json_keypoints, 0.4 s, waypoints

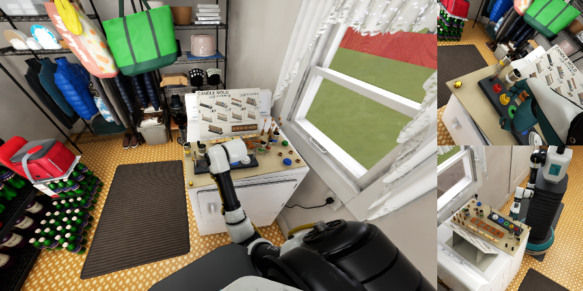R 472 -215 1026, 8 -6 -100, 99 10 8, 47, tips 15 15 124, 24 78 125, 7 78 125, -10 40 66, -22 39 60. Base. Head -26 43. Camera 69 -33 1558, 65 -32 -68, -44 -90 0
{"arm": {"points": [462.0, -208.0, 1145.2, 438.4, -217.8, 1023.3, 505.1, -211.4, 1028.4], "thumb": [15.1, 15.4, 123.9], "index": [24.0, 77.5, 125.1], "middle": [6.7, 77.8, 125.2], "ring": [-10.2, 40.3, 65.8], "little": [-21.6, 38.9, 59.9]}, "base": [0.0, 0.0, 0.000], "head": [-0.450, 0.752]}

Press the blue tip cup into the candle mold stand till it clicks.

{"arm": {"points": [460.9, -212.0, 1144.7, 437.3, -221.4, 1022.6, 504.4, -215.0, 1027.9], "thumb": [15.4, 15.5, 123.7], "index": [24.0, 77.6, 125.1], "middle": [6.6, 78.6, 124.9], "ring": [-10.3, 40.2, 65.8], "little": [-21.3, 38.9, 59.9]}, "base": [-23.8, -62.8, -0.085]}
